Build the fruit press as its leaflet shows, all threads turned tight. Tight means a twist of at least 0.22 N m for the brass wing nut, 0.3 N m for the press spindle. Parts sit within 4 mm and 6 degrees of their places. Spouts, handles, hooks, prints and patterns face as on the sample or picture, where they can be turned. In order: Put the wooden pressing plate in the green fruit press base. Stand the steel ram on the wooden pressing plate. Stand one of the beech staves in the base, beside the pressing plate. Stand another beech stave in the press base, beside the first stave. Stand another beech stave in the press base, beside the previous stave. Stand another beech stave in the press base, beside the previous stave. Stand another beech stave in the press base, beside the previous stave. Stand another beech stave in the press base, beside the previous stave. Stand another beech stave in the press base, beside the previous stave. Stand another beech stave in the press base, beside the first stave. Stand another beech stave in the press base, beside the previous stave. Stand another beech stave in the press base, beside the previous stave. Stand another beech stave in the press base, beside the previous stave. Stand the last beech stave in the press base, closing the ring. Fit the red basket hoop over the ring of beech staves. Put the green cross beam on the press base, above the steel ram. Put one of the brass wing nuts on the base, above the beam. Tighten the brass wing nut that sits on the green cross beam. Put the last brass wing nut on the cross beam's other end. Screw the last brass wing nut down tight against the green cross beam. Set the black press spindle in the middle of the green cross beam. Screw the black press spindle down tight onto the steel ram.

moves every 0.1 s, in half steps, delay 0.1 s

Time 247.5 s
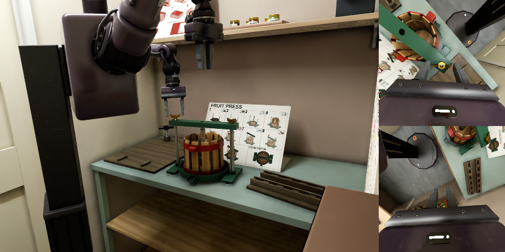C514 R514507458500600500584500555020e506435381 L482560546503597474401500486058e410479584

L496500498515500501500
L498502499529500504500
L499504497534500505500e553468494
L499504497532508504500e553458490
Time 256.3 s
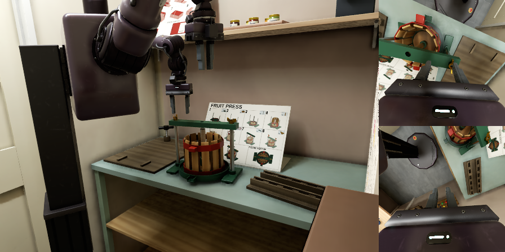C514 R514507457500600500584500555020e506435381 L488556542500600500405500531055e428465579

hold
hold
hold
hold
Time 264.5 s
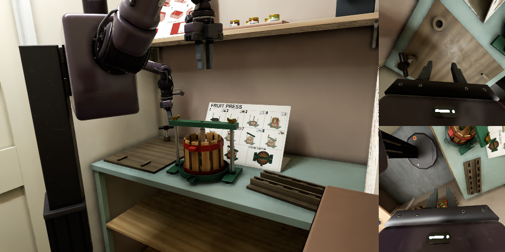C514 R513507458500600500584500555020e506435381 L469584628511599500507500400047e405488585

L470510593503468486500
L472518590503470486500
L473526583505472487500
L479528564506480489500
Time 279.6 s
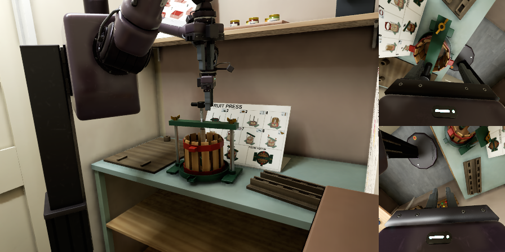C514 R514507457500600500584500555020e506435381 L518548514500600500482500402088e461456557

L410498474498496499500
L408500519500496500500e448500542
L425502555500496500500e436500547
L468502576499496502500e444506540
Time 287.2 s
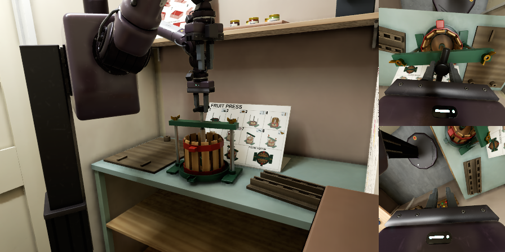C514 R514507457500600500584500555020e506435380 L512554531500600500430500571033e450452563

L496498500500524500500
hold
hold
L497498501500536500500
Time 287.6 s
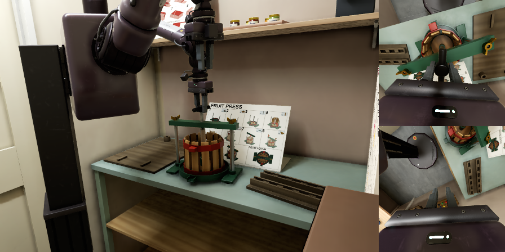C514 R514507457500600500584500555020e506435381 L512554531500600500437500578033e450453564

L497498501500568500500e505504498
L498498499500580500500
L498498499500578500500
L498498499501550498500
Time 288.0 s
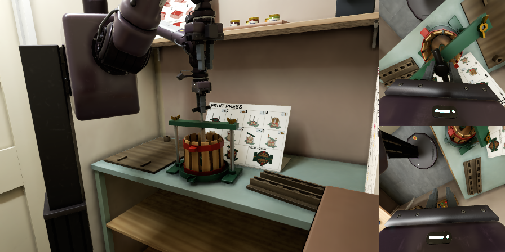C514 R514507457500600500584500555020e506435381 L512554532500600500485500599034e451452563

hold
L496498498500506500500
hold
L496498498500506500500
L496498498500510500500
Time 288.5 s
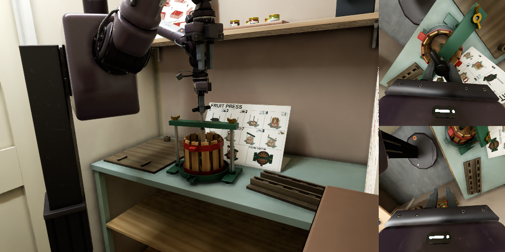C514 R514507457500600500584500555020e506435381 L512554532500600500492500600033e451452562

L496498498500516500500
hold
hold
L496498498498510499511
hold
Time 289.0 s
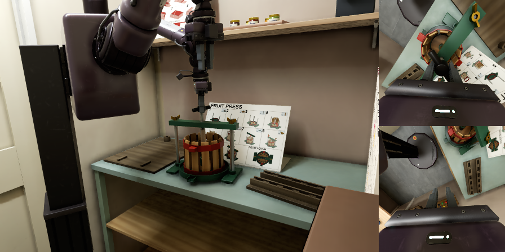C514 R514507457500600500584500555020e506435381 L512554532499600501495499600034e451451562

hold
hold
hold
hold
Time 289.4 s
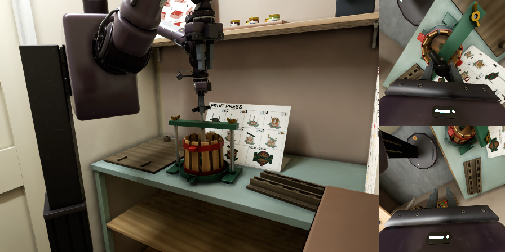C514 R514507457500600500584500555020e506435381 L512554531500600500497500600045e451451562

L497500501
hold
hold
hold
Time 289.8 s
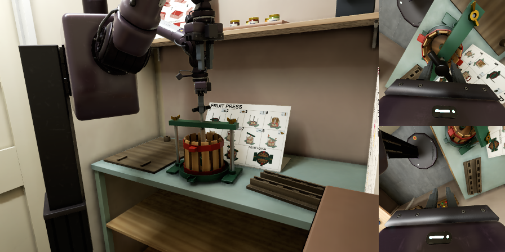C514 R514507457500600500584500555020e506435381 L512554531500600500499500600045e451451562

L498470499
L495440497
L479432489
L460438481
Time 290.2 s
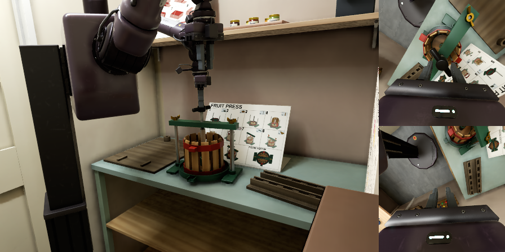C514 R514507457500600500584500555020e506435381 L510544531500600500499500600045e446447562

L444458474
L436478470
L445490475
L462494482
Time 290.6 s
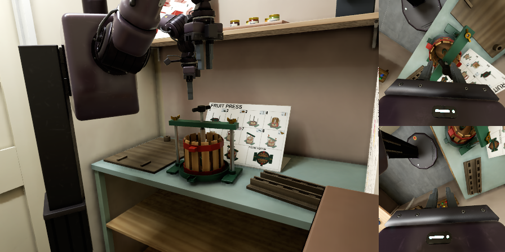C514 R513507457500600500584500555020e506435381 L498538525500600500499500600045e438445564

L480498491
L493500496
hold
hold
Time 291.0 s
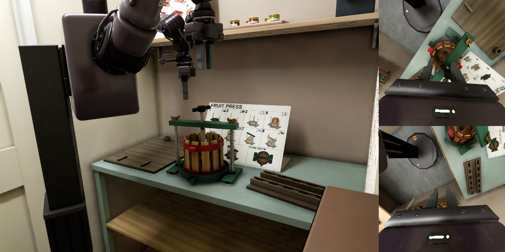C514 R514507457500600500584500555020e506435381 L496537524500600500499500600045e437445565

hold
hold
hold
hold
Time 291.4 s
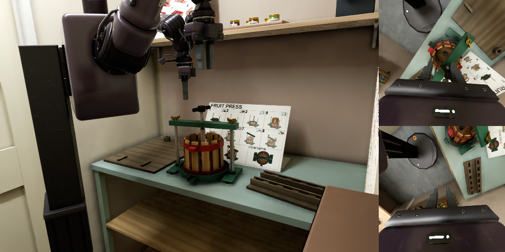C514 R514507457500600500584500555020e506435381 L496537524500600500499500600045e437445565

hold
hold
hold
hold
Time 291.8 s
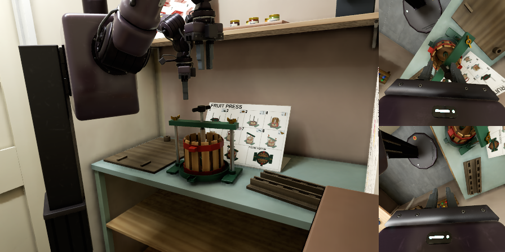C514 R514507457500600500584500555020e506435381 L496538524500600500499500600045e437445565

done
